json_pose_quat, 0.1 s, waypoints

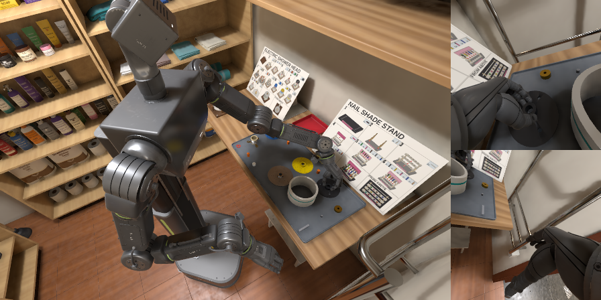R 381 -200 138, 0 0 -100, 100 0 0, 81, tips 13 -10 103, 18 89 104, 3 90 105, -11 90 102, -24 88 86. L 609 197 23, -12 -30 -95, -93 38 0, 21, tips 13 -22 105, 20 -55 105, 6 -57 106, -8 -34 49, -18 -33 45. Base. Camera 399 -407 925, -26 60 -75, 96 27 -11
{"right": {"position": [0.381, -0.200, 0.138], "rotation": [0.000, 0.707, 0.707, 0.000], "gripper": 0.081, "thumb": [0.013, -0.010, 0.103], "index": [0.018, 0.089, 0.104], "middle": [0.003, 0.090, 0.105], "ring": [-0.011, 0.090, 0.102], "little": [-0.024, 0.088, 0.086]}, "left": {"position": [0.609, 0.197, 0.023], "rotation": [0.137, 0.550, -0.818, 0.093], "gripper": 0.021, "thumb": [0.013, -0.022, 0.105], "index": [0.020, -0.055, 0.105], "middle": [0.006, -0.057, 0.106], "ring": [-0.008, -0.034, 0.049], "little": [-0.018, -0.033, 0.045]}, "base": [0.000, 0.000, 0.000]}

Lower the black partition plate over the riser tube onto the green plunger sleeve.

{"right": {"position": [0.381, -0.199, 0.138], "rotation": [0.001, 0.707, 0.707, 0.001]}, "left": {"position": [0.599, 0.211, 0.051], "rotation": [0.136, 0.552, -0.818, 0.093], "gripper": 0.007, "thumb": [0.014, -0.032, 0.103], "index": [0.019, -0.050, 0.104], "middle": [0.005, -0.051, 0.104], "ring": [-0.008, -0.034, 0.048], "little": [-0.017, -0.033, 0.045]}}
